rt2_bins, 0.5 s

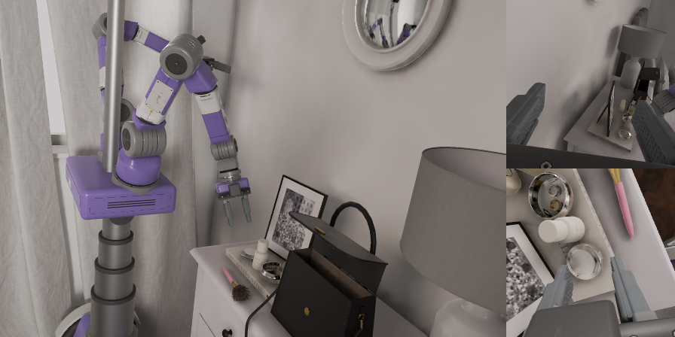R 265 -417 1018, 18 -35 -92, -93 25 -27, 44. L 382 95 1412, 38 -92 -11, -92 -38 -4, 94. Camera -352 -1485 1551, 49 82 -28, 87 -48 13

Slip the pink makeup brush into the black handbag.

0 99 104 78 117 181 139 136 128 128 128 128 128 128 0
